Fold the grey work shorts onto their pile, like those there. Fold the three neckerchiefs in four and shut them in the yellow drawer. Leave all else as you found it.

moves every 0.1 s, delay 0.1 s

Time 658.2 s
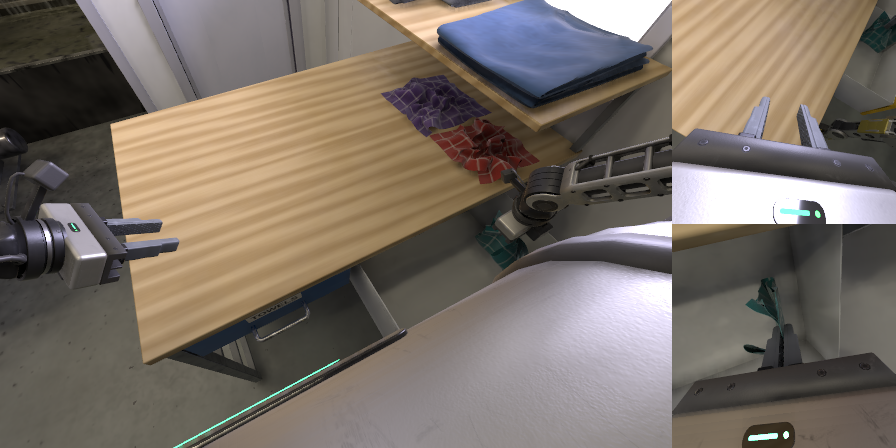C558 R602644331526596514585471543003e613532291 L433596305548571552573500432039e373528220 E474557

hold
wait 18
R497500499499500501500
R494500497498500503500
R491501495497500505500
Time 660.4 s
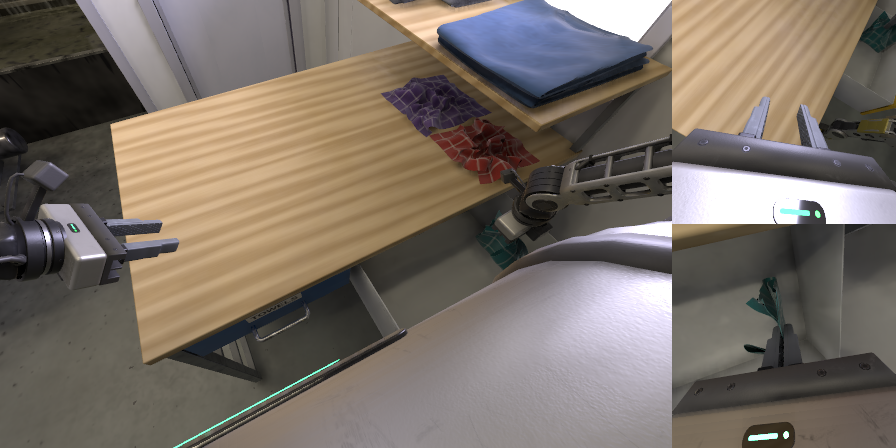C558 R600644330524596512586473544003e613532291 L432596305548571552573500432039e372528220 E474557

R489502494496500507500
R486503493496500509500
R485503492495500510500
R484503491495500510500
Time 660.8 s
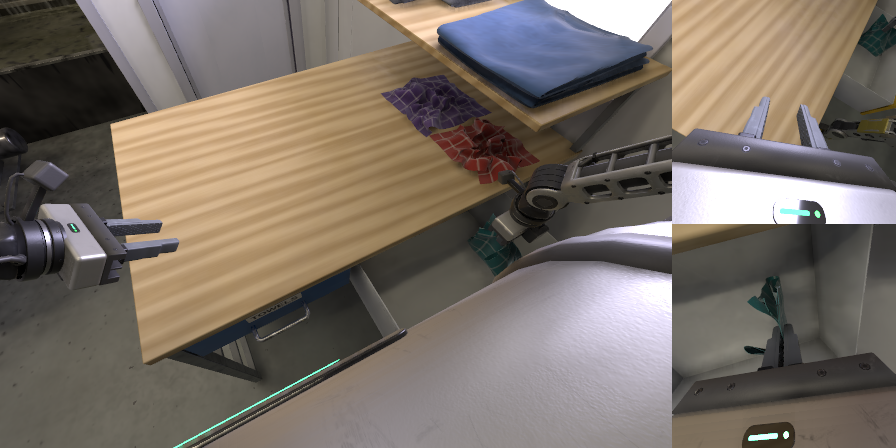C558 R596645328514599508588484545003e613532291 L432596305548571552573500432039e372528220 E474557

R484504492495500510500
R485504492495500510500
R485505493495500510500
R485506492494500510500
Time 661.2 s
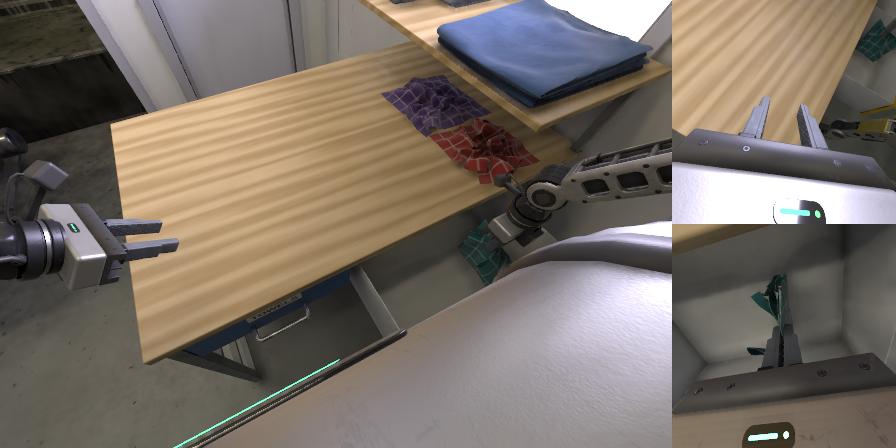C558 R589647324499600500589500546003e613532291 L432596305548571552573500432039e372528220 E474557

R485507492494500510500
R486507493495500510500
R489509494495500510500
R494511497496500509500
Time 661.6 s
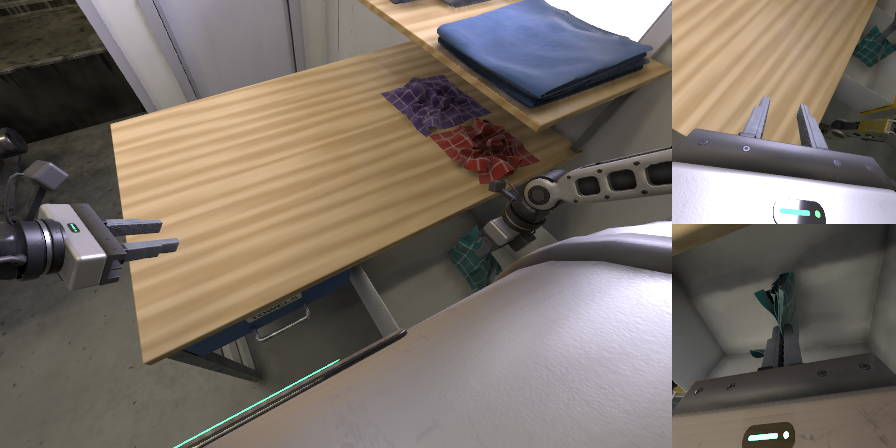C558 R583650321485599492588517545003e612535291 L432596305548571552573500432039e372528220 E474557

R498514499496500507500
R504517502497500505500
R508519504498500504500
R511519505e494519502
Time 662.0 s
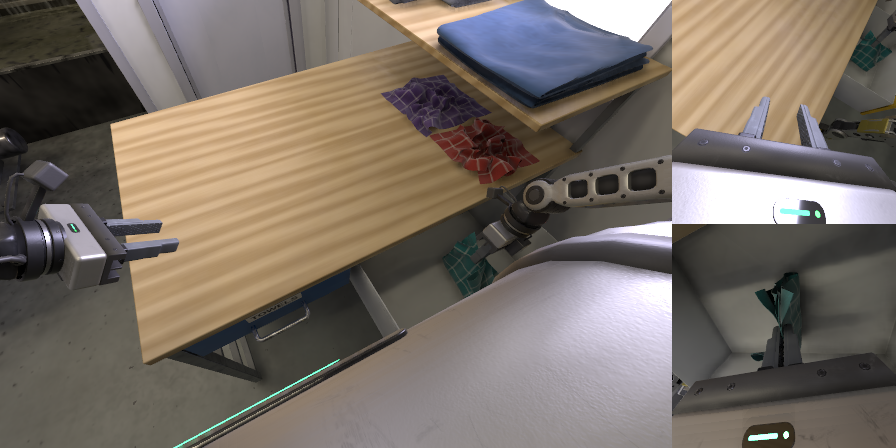C558 R583657321475596487586528544003e611542291 L433596305548571552573500432039e372528220 E474557

R511518505
R512517507
R512517507
R512517507
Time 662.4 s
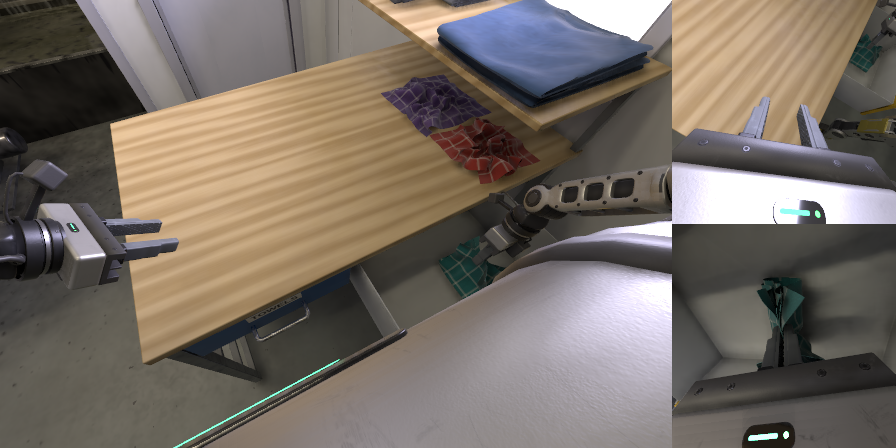C558 R588664324474596487585529543003e609550292 L433596305548571552573500432039e373528219 E474557

R512517507
R511515505
R509513504500500500500
R506510503
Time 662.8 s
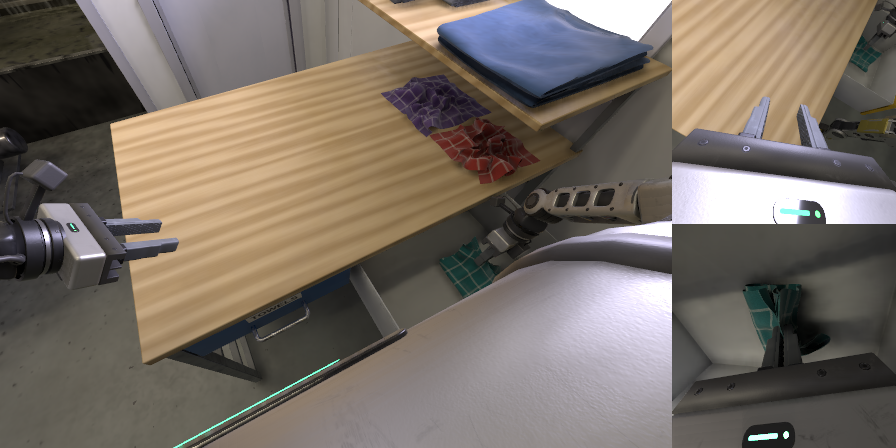C558 R593671326474596487585529543003e605559292 L432596305548571552573500432039e372528219 E474557

R504508502
hold
R501501501
hold
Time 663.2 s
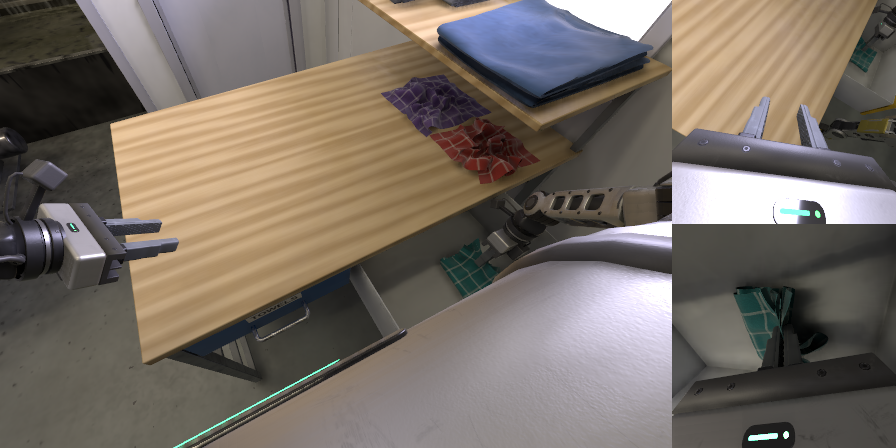C558 R594674327474596487585529544003e602563292 L432596305548571552573500432039e372528219 E474557

hold
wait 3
R501504501
R503509502
R503511502
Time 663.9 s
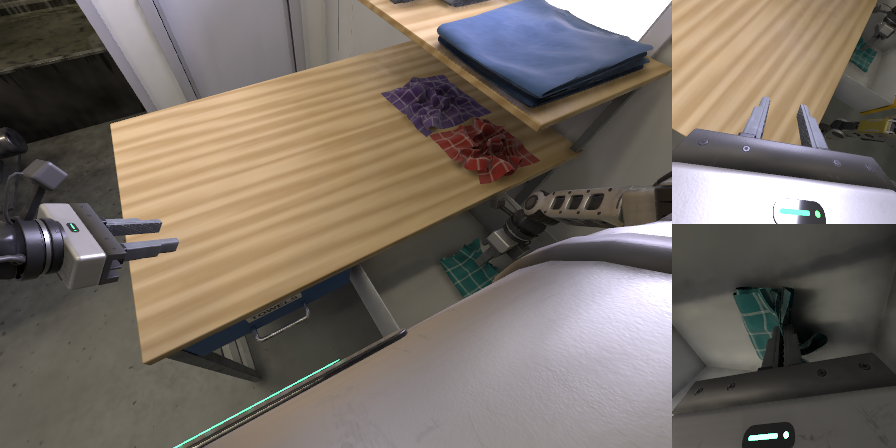C558 R595674327474596487585529544003e601564292 L433596305548571552573500432039e372528220 E474557

R503511501
R503511501
R503510502
R502506501
